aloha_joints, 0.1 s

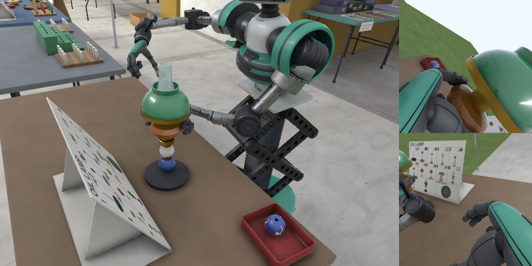R joints 67 76 -58 111 119 -49 12, 478 -169 200, -27 64 -72, 92 40 0, 75, tips 15 1 125, 24 92 126, 6 91 125, -10 40 66, -22 39 60. L joints 33 -11 -26 81 82 115 -18, 521 220 186, 62 78 2, 78 -62 0, 95, tips 15 7 124, 24 -102 125, 7 -104 125, -10 -40 66, -21 -39 60. Torso joints 202. Base. Camera 726 886 618, -35 -76 -55, -92 39 5
[0.574, -0.187, -0.448, 1.416, 1.429, 2.005, -0.312, 0.99, 0.015, 0.007, 0.124, 0.024, -0.102, 0.125, 0.007, -0.104, 0.125, -0.010, -0.040, 0.066, -0.021, -0.039, 0.060, 1.177, 1.325, -1.015, 1.942, 2.083, -0.850, 0.205, 0.78, 0.015, 0.001, 0.125, 0.024, 0.092, 0.126, 0.006, 0.091, 0.125, -0.010, 0.040, 0.066, -0.022, 0.039, 0.060, 0.202, 0.000, 0.000, 0.000]

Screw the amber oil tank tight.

[0.574, -0.187, -0.449, 1.417, 1.429, 2.005, -0.313, 0.90, 0.015, 0.003, 0.124, 0.024, -0.098, 0.125, 0.007, -0.099, 0.125, -0.010, -0.040, 0.065, -0.021, -0.039, 0.060, 1.177, 1.326, -1.014, 1.942, 2.083, -0.850, 0.205, 0.79, 0.015, 0.002, 0.125, 0.024, 0.092, 0.126, 0.006, 0.091, 0.125, -0.010, 0.040, 0.066, -0.022, 0.039, 0.060, 0.202, 0.000, 0.000, 0.000]
